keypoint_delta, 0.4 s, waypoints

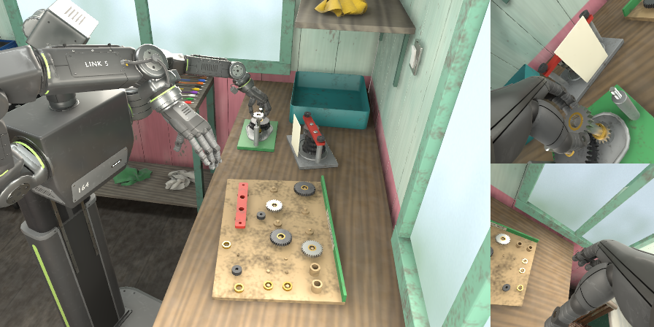R -100 466 700, 0 100 0, 89 0 -46, 81, tips 13 -10 103, 18 89 104, 3 90 105, -11 90 102, -24 88 86. L 58 763 1426, 0 100 0, -99 0 14, 33, tips 13 -15 104, 20 -60 105, 5 -60 105, -8 -36 47, -18 -35 43. Base. Camera 883, 0 57 82, 100 0 0

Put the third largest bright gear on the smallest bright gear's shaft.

R500500500 L499520500515499497486499502t502478494i498510498m500511496r500500500l500500500 B500500500
